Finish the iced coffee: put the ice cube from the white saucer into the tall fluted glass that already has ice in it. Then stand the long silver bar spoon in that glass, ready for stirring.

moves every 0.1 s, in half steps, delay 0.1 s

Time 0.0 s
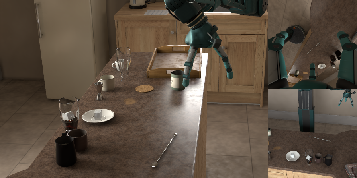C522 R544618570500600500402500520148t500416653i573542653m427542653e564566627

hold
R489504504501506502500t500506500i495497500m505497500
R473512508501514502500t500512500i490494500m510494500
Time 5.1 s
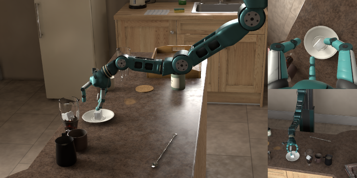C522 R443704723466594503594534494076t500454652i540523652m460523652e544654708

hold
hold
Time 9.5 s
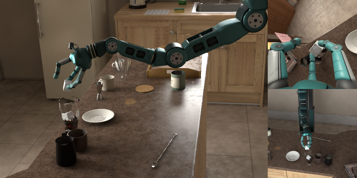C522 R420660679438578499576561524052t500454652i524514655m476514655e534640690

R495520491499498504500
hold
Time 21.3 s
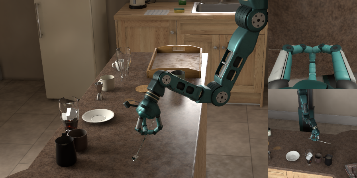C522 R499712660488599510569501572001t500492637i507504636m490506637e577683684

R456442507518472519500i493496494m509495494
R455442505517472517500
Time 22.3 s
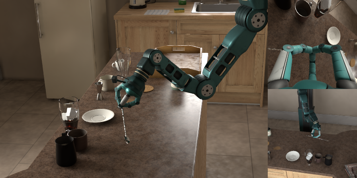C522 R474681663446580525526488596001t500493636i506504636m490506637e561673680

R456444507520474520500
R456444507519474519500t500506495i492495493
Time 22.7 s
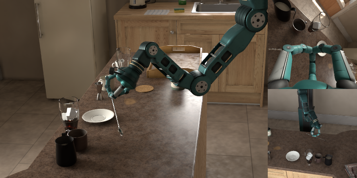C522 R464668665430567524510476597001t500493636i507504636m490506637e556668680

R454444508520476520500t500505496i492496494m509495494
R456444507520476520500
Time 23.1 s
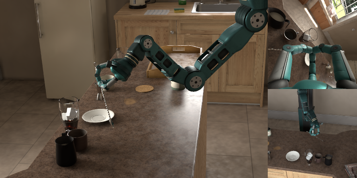C522 R454656666417552520498461592001t500493636i506504636m490506637e551663681

R454444508521476522500
R454446508521476522500
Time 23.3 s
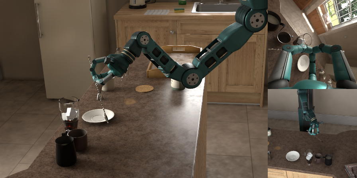C522 R449650667412544516493454588001t500493636i507504636m490506637e548660682

R455446510522476520500
R453446511522478520500
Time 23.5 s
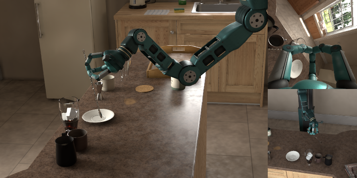C522 R443644667407536511490446584001t500493636i506504636m490506637e545658683

R453448511523478522500
R452448509523478522500
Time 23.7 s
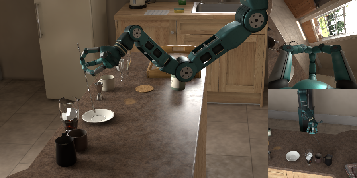C522 R438638668404528506487439578001t500493636i506504636m490506637e542654685

R450448509523478522500
R450448509523478522500
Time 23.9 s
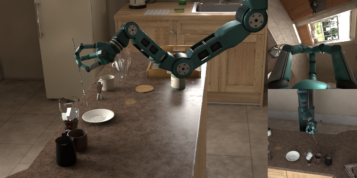C522 R433632669402520500487431571001t500493636i506504636m490506637e540650686

R448450510525478521500t500503497i495497496m506497496
R448454510525480521500t500503498i496498497m506497497
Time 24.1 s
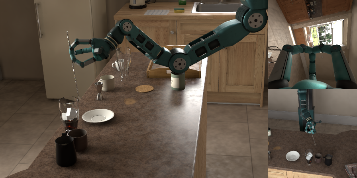C522 R427627670401512494487424564001t500493636i506504636m490506637e537645688

R448460510522482520500
R457476509516484515500
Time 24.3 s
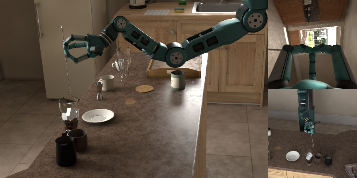C522 R422622671401505487488418556001t500492636i507504636m490506637e534640690

R469490507512490510500
R484498504
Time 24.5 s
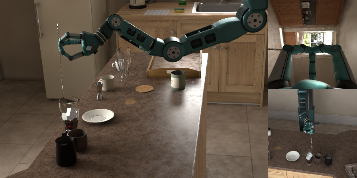C522 R417619672402501482490415551001t500492637i507504637m490506637e531634692

R496500499503498501500
hold
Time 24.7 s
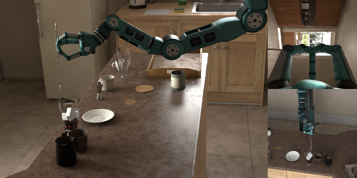C522 R416619672402500481491414549001t500492637i507504637m490506637e531632693

hold
R499516498503494497500
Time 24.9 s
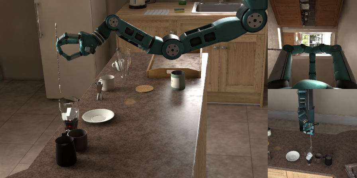C522 R416619672402500481490413549001t500492637i507504637m490506637e531632693

R499536498506488494500
R497546499507486491500
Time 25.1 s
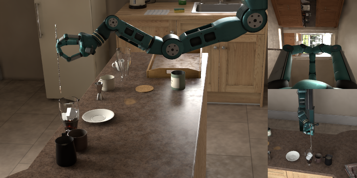C522 R416622671403502478488413547001t500492637i507504637m490506637e530631693

R497548499506488494500
R499548498503492497500
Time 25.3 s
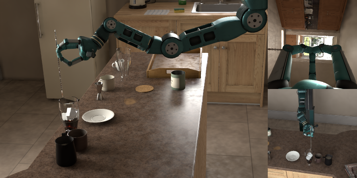C522 R415627671404505473483412544001t500492637i507504637m490506637e530630694

R500548500
R500546500501500497500
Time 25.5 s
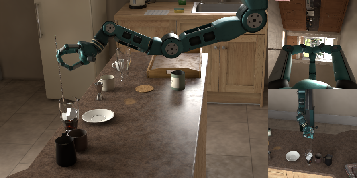C522 R415632671405506471481412543001t500492637i507504637m490506637e530631695

R500544500
R502544499500500500500
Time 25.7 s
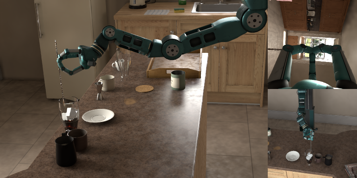C522 R415637671405507471480412543001t500492637i507504637m490506637e531633695

R500546500
R500544500
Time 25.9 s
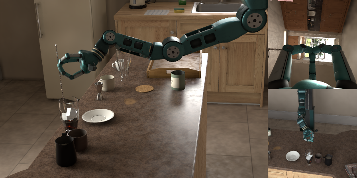C522 R415642671405507471480412543001t500492637i507504637m490506637e532635695

R501538502
R503534501
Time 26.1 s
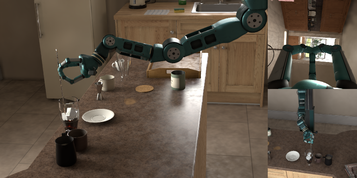C522 R415646671405507471481412543001t500492637i507504637m490506637e532636695

R503528501
R503526501
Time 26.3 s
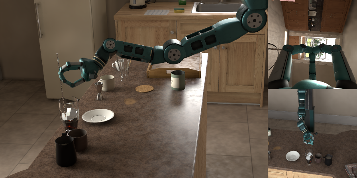C522 R415650671405507471481412543001t500492637i507504637m490506637e533637695

R501526502
R501526502
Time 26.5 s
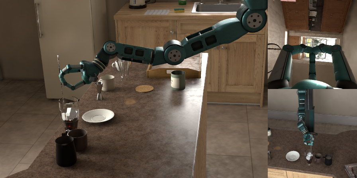C522 R416653671405507471481412543001t500492637i507504637m490506637e533638695

R501528502
R503528503
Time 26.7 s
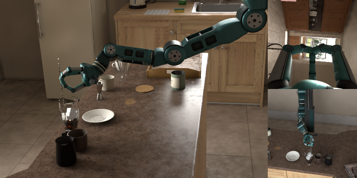C522 R416656671405507471481412543001t500492637i507504637m490506637e533639695

R503522503
R501514502
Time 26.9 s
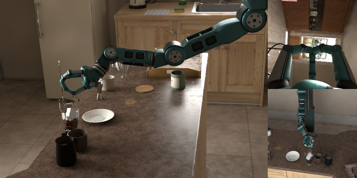C522 R416659671405507471481412543001t500492637i507504637m490506637e534639695

R500506500
hold
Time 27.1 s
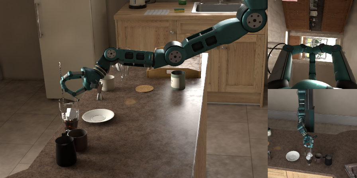C522 R416659672405506471481412543001t500492637i507504637m490506637e534640695

hold
hold
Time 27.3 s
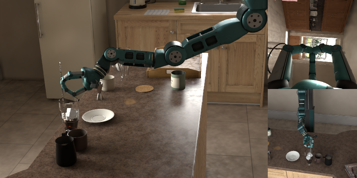C522 R416659672405507471481412543001t500492637i507504637m490506637e534640695

hold
hold
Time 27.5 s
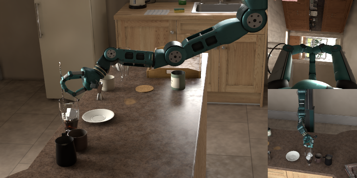C522 R416659672405507471481412543001t500492637i507504637m490506637e534640695

hold
hold
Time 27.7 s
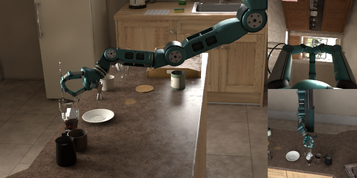C522 R416659672405507471481412543001t500492637i507504637m490506637e534640695

Rt500500498i498499497m503498497
Rt500493500i505503499m497502499
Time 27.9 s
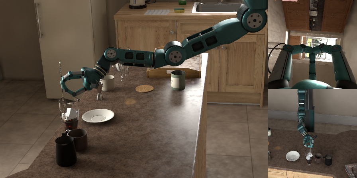C522 R416659672405507471481412543001t500492637i507504637m490506637e534640695

Rt500486500i512507500m492505499
Rt500485502i513507501m490506501
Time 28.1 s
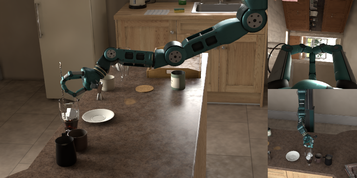C522 R416660671405507471481412543006t500489636i509505635m489507636e534640695

Rt500491500
hold
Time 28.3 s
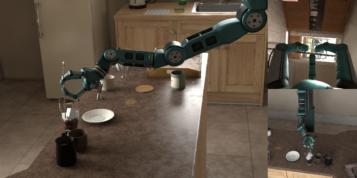C522 R416660671405507471480412543025t500478637i517510636m482510636e534640695

Rm499501500
hold
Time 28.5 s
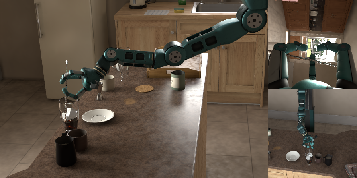C522 R416660671405507471481412543029t500477637i520511637m480512637e534640695

R510496503
R524494506
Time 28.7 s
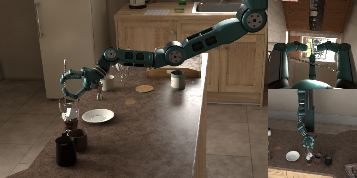C522 R416660671405507471481412543030t500477637i520512637m480512637e534640695

R536492511
R541488513
